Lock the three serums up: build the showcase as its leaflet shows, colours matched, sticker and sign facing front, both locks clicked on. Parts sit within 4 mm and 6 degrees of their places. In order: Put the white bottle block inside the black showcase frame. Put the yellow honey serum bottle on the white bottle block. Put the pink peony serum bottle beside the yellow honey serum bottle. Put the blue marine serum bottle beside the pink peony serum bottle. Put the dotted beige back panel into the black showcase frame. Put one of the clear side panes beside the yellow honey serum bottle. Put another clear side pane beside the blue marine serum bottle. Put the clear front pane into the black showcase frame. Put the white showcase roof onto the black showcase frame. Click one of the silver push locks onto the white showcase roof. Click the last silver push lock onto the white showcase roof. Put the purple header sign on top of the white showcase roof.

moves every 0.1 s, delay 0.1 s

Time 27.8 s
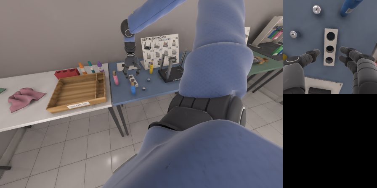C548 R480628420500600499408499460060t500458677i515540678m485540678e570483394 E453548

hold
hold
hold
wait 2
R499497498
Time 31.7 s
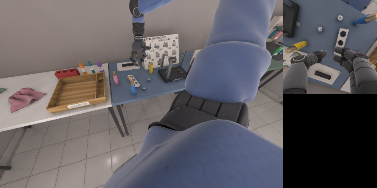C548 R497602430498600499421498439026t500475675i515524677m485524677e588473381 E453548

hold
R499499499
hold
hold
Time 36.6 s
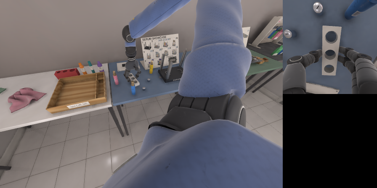C548 R482632417499600500413499451042t500468676i515533678m485533678e570485395 E453548

R514450508500494500500
R520453513500491500500
R526456517500489499500
R532462520500487499500
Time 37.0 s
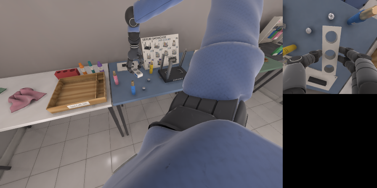C548 R489612422498600500419498442042t500468676i515532678m485532678e581477387 E453548

R537467522500484499500
R542474523500483499500
R545478522500482499500
R546481520500481499500t500519494i500484496m500484496
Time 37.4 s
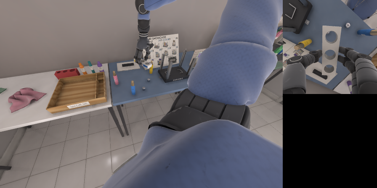C548 R505599432498600499434498424042t500468676i515532678m485532678e593473378 E453548

R547481519501481499500
R547482517501482499500e514490482
R549481515500481498500
R549481512500481499500
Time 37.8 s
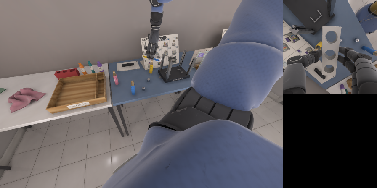C548 R525592440498600498459498409042t500468676i515532678m485532678e602470369 E453548

R550481511501481499500
R552483509501481499500
R552484507501481499500
R551489504500481499500
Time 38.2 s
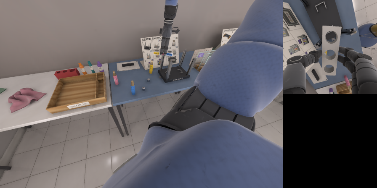C548 R547585445498600498487498401042t500468676i515532678m485532678e609465360 E453548

R552496503500482499500
R550508501500483499500
R546519499501484499500
R536532498501487499500
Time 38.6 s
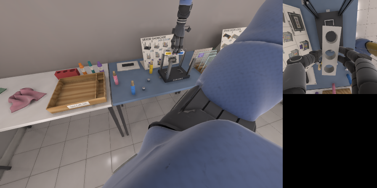C548 R569586447499600498514498401042t500468676i515532678m485532678e614462352 E453548

R527541497500490499500
R517548497500494499500
R508549498501497499500
R503549497
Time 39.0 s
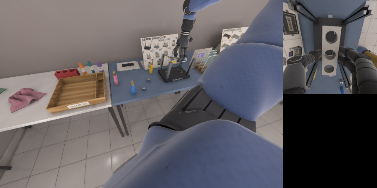C548 R580606447500600498527498404042t500468676i515532678m485532678e618469354 E453548

R501546497e504527521
R500538498
R499529498
R499519498
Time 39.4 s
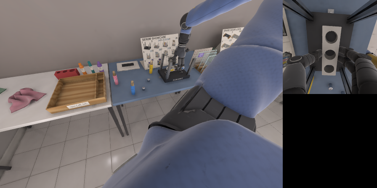C548 R580625447500600498528498404042t500468676i515532678m485532678e621479361 E453548

R500511498
R500504498
hold
hold
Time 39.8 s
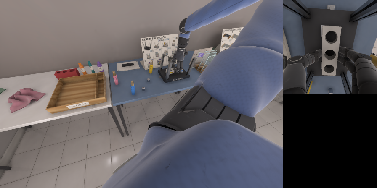C548 R580630446500600498528498404042t500468676i515532678m485532678e622483363 E453548

R500498499
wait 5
R499498500
R499498502
R499500501501500500500
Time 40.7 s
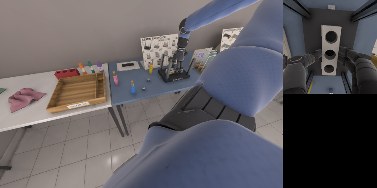C548 R580630447500600499528499404042t500468676i515532678m485532678e622483364 E453548

R500502500
R500503499
R500503498
R500504498
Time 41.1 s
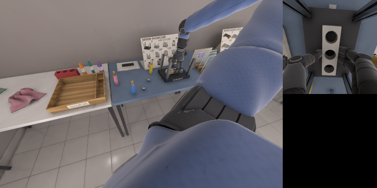C548 R580632448500600499528499404042t500468676i515532678m485532678e622484364 E453548

R500504498
R500503499
R500503499
R500498498
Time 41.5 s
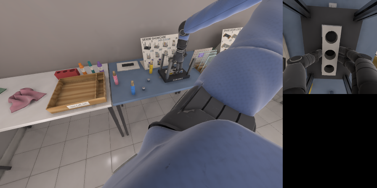C548 R580634448500600499528499404042t500468676i515532678m485533678e622486366 E453548

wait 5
Rt500513497i500489498m500489498
Rt500503500i500497500m500497500
Rt500499500i500501500m500501500
Rt500498500i500502500m500502500
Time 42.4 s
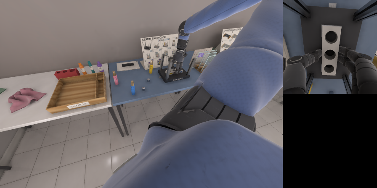C548 R580634447500600499528499404044t500466677i515533678m485533678e622485365 E453548

Rt500497500i500503500m500503500
Rt500495500i500505500m500505500
Rt500493500i500506500m500506500
hold
hold
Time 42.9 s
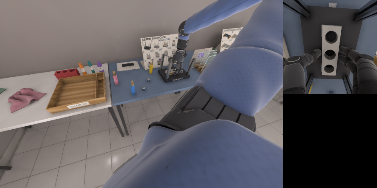C548 R580634447500600499528499404056t500460676i515539678m485539678e622485365 E453548

Ri500501500m500501500
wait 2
R500491499
R500482499t500504500i500496500m500496500
R499468499t500510500i500495500m500495500
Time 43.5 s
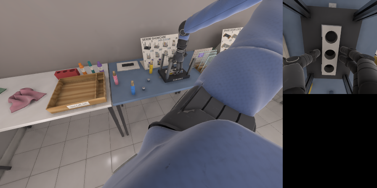C548 R580633447500600499528499404060t500458676i515540678m485540678e622485365 E453548

R498457499t500505500i500495500m500495500
R495449499t500505500i500495500m500495500
R492446500t500503500i500495500m500495500
R486447502499499500500t500501500i500499500m500499500
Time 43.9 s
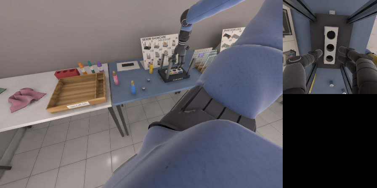C548 R579616448500600500528500404048t500465676i515535678m485535678e620475358 E453548

R480451503t500506499i500496499m500496499
R471456504499498500500t500501500i500498500m500498500
R463460505t500504499i500496499m500496499
R456470506499498500500t500499500i500499500m500499500
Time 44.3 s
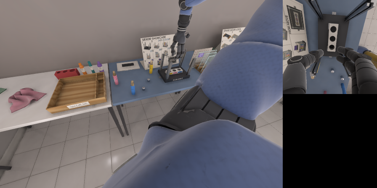C548 R570595449500600499529499404039t500469676i515531678m485531678e613465355 E453548

R452479506499498500500
R449487507499498500500t500498501
R448491507499498500500
R448498507500497501500
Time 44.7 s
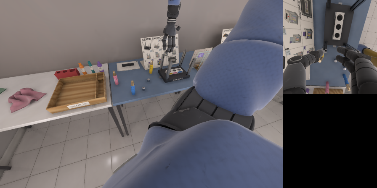C548 R549585453501600498532498405039t500469676i515530678m485530678e601460361 E453548

R451507506500497501500
R460521504
R471532503500499501500
R484534501
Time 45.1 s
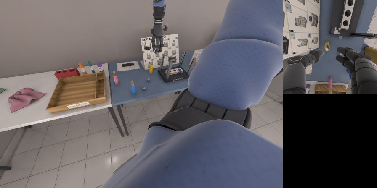C548 R529589456502600497535496407040t500468677i515530678m485530678e588462371 E453548

R494530500
R499521498
R500511498
R500504498
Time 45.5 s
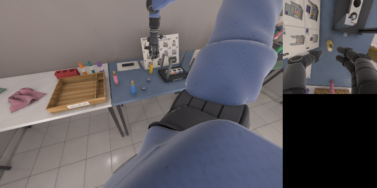C549 R524602456501600496536496407040t500468677i515530678m485530678e586469378 E453548

hold
R500499498
hold
hold
hold
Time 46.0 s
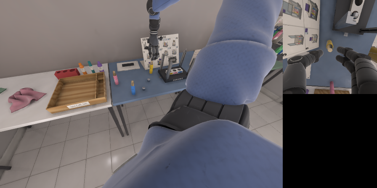C548 R524604456501600497536497407040t500468677i515530678m485530678e587470378 E453548

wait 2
R500504499
R500512499
R500520499
R500525498
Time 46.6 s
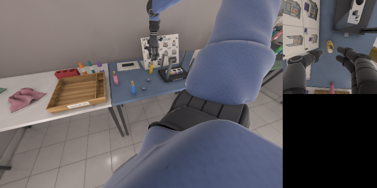C548 R524607457501600497536497407040t500468677i515530678m485530678e587471380 E453548

R501528498e496515513
R501528498e495516513
R500523498e498516512
R500517498t500504500i500497501m500497501e500515510
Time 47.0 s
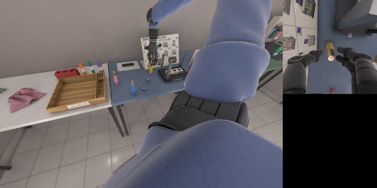C548 R524619456501600496536496407040t500468677i515530678m485530678e585476384 E453548

R500509498t500512500i500489501m500489501e499510507
R500504498t500512500i500489500m500489500e499507505
Rt500503499i500498499m500497499e499505504
Rt500509496i500493497m500493497
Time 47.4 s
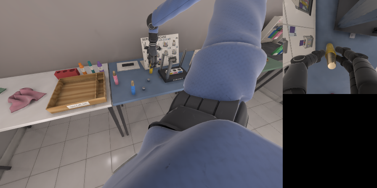C548 R524625456501600497536497407024t500476677i515523679m485523679e585479386 E453548

Rt500517493i500487495m500487495
R500498499t500522491i500483494m500483494
R500497499
R500492499
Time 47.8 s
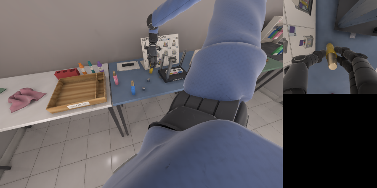C548 R524625456501600497536497407020t500479676i515521677m485522677e586480386 E453548

R500484498i500484495
R501472496
R503461494
R507454488
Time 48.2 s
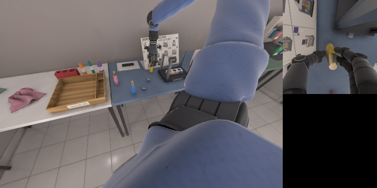C549 R524619456501600497536497407020t500479676i515521677m485521677e587476383 E453548

R513455482499501499500
R519459477
R525463475499502499500
R532471474
